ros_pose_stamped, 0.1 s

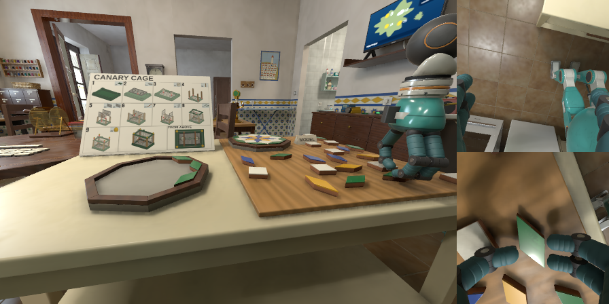R 364 -451 21, 1 1 -100, -82 58 0, 27, tips 0 -23 130, 12 22 131, -12 22 131. L 289 356 268, 0 0 -100, 0 -100 0, 126, tips 0 75 145, 12 -74 147, -12 -74 147. Base. Head -19 16. Camera 181 -30 155, 91 -31 -27, -32 -95 0
right_pose: {position: {x: 0.3637, y: -0.4513, z: 0.0215}, orientation: {x: -0.459, y: 0.888, z: 0.001, w: 0.005}}
right_gripper: {position: 0.0275}
right_thumb: {thumb_x: 0.0000, thumb_y: -0.0229, thumb_z: 0.1298}
right_index: {index_x: 0.0115, index_y: 0.0216, index_z: 0.1309}
right_middle: {middle_x: -0.0115, middle_y: 0.0217, middle_z: 0.1307}
left_pose: {position: {x: 0.2894, y: 0.3565, z: 0.2681}, orientation: {x: 1.000, y: 0.000, z: -0.002, w: 0.002}}
left_gripper: {position: 0.1261}
left_thumb: {thumb_x: 0.0000, thumb_y: 0.0751, thumb_z: 0.1454}
left_index: {index_x: 0.0115, index_y: -0.0740, index_z: 0.1466}
left_middle: {middle_x: -0.0115, middle_y: -0.0740, middle_z: 0.1466}
base: {forward: 0.0000, left: 0.0000, turn_left: 0.000}
head: {pan: -0.325, tilt: 0.278}

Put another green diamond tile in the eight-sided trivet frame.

right_pose: {position: {x: 0.3637, y: -0.4514, z: 0.0165}, orientation: {x: -0.459, y: 0.889, z: 0.001, w: 0.005}}
right_gripper: {position: 0.0274}
right_thumb: {thumb_x: 0.0000, thumb_y: -0.0228, thumb_z: 0.1298}
right_index: {index_x: 0.0115, index_y: 0.0218, index_z: 0.1308}
right_middle: {middle_x: -0.0115, middle_y: 0.0218, middle_z: 0.1306}
left_pose: {position: {x: 0.2893, y: 0.3565, z: 0.2682}, orientation: {x: 1.000, y: 0.000, z: -0.002, w: 0.002}}
base: {forward: 0.0001, left: 0.0000, turn_left: 0.000}
head: {pan: -0.323, tilt: 0.278}
